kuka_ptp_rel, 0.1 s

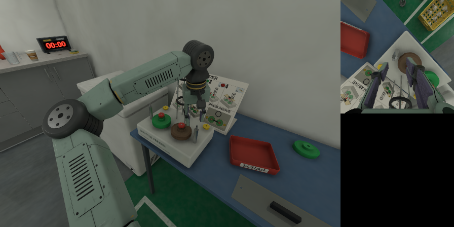R joints -24 105 66 105 72 101 107, 614 -254 174, 7 -11 -99, 24 97 -9, 44. Torso joints 619. Base. Camera 238 -27 514, 76 -25 -59, -31 -95 0

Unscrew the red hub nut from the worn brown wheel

PTP_REL {A1 0.34, A2 0.69, A3 2.66, A4 -2.84, A5 -0.21, A6 0.42, A7 11.21}
SET_torso({t1 0.9})
